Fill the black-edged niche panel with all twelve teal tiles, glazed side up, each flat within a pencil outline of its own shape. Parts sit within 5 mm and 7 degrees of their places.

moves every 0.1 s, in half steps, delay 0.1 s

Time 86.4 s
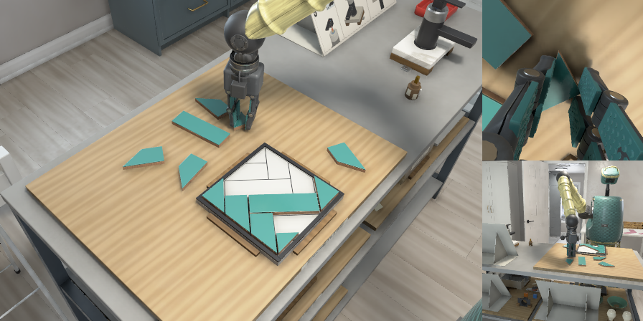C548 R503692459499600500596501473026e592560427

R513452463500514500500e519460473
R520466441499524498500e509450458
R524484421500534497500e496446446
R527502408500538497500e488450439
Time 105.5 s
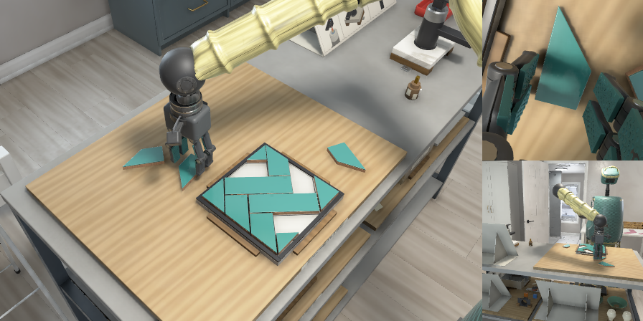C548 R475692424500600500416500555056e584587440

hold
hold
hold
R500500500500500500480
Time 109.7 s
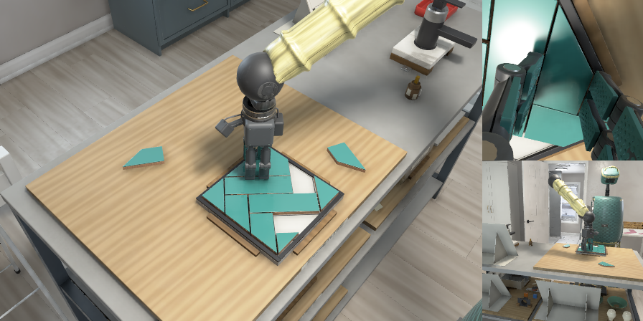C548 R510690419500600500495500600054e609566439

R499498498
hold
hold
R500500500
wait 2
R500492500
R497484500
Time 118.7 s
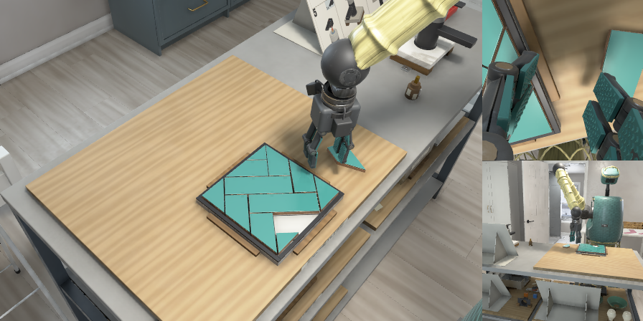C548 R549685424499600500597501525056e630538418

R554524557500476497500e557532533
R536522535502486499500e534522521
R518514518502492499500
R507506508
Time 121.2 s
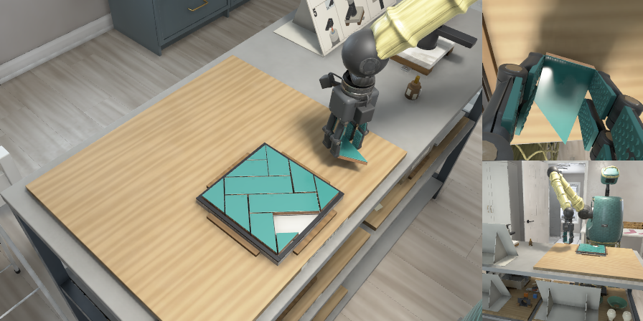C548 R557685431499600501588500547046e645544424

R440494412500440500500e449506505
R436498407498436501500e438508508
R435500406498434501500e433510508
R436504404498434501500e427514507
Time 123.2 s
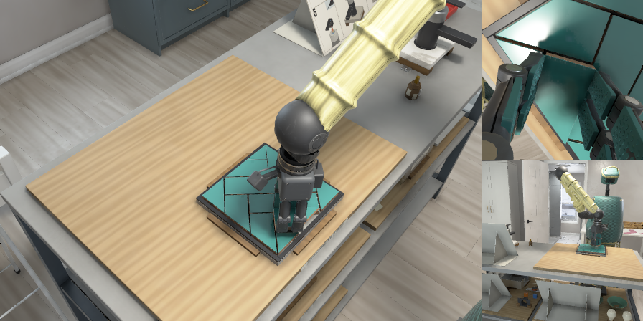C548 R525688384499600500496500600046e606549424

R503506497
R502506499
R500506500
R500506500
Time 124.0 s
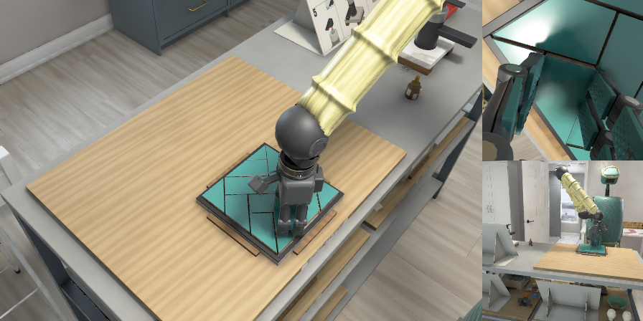C548 R525690384499600500496500600046e604550424

hold
hold
R499500498500500500510
hold
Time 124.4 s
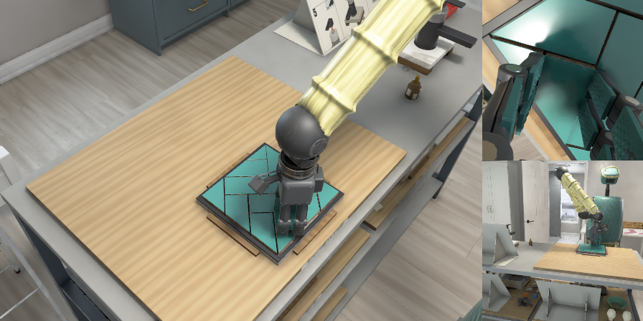C548 R525690384499600500496500600046e604550424

hold
hold
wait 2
R500488500500500500540
R501476502500500500540
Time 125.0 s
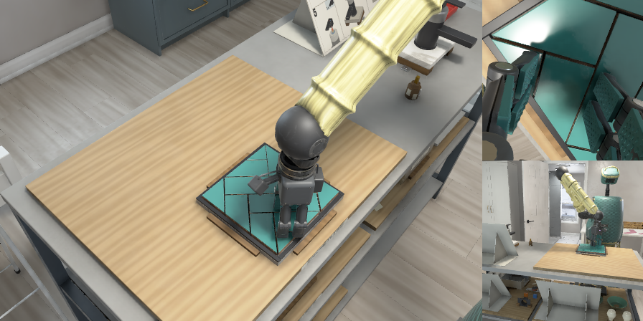C548 R525690384499600500496500600056e604550424

R508456509500500500540e545492509
R517438520500500500540
R531420539
R541412554e621494518
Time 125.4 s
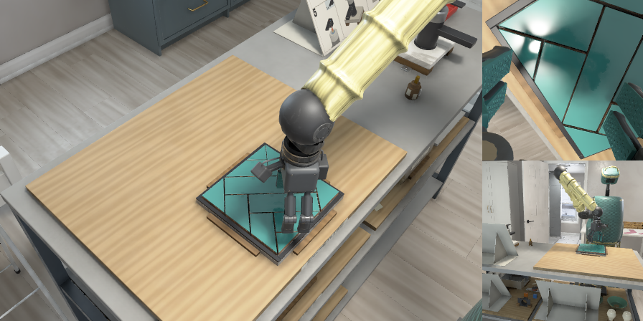C548 R527681386499600500496499600096e613548425

R550410568
R555416577
R553428571e614514510
R545440559
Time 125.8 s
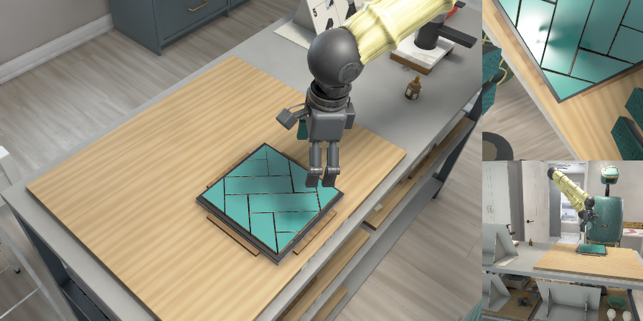C548 R538662400499600500496500600111e641547428

R531460542
R517478525500500497500
R506490510
hold
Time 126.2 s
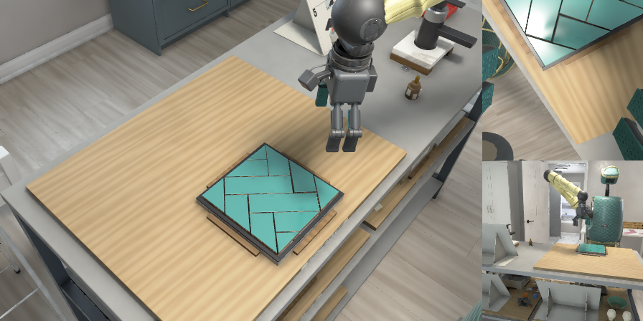C548 R545653410499600500496500600112e656550429

R500500500
hold
hold
hold
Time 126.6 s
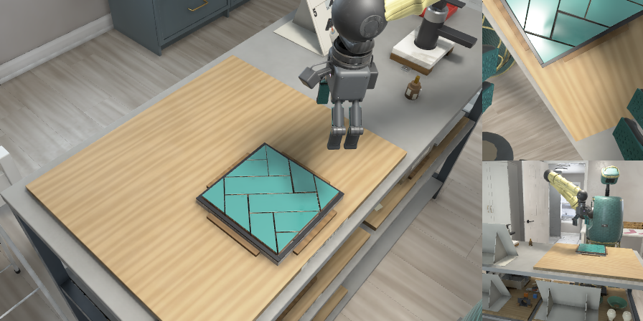C548 R546652410500600500496500600112e656550429

hold
hold
hold
hold
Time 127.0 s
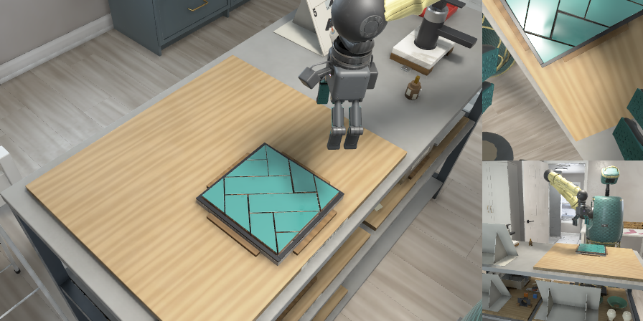C548 R545652410500600500496500600112e656550429

hold
hold
hold
hold
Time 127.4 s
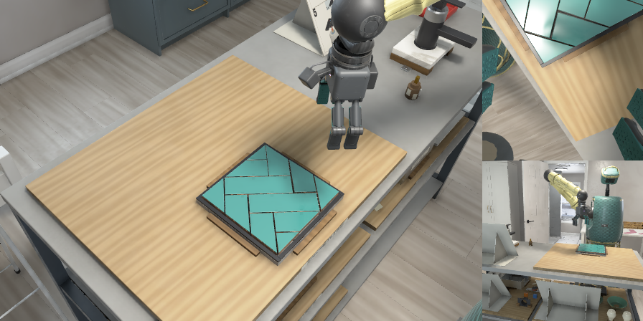C548 R545652410500600500496500600112e656550429

done
